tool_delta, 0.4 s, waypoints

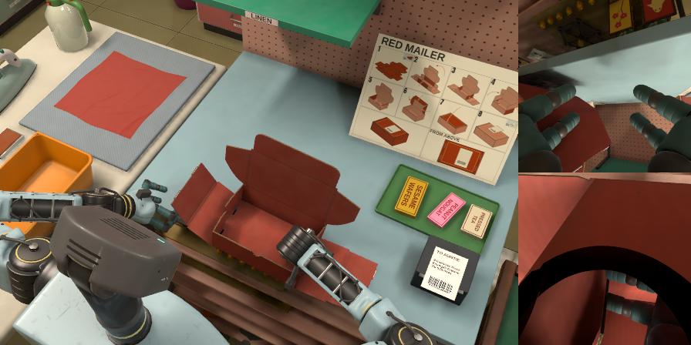R 84 1185 643, 17 91 37, -90 -1 43, 0, tips 19 -6 107, 19 7 106, -19 5 106, -19 -8 107. L -260 1122 764, 60 64 47, -61 -1 79, 59, tips 18 38 120, 19 -38 120, -19 -37 120, -19 38 120. Base. Camera 2011, -3 79 61, 100 3 0

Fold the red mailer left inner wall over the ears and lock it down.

R506501509500500499501t500510492i500486489m500487489r500515488 L450440496501534499499t500500500i500500500m500499501r500500500 B500501500
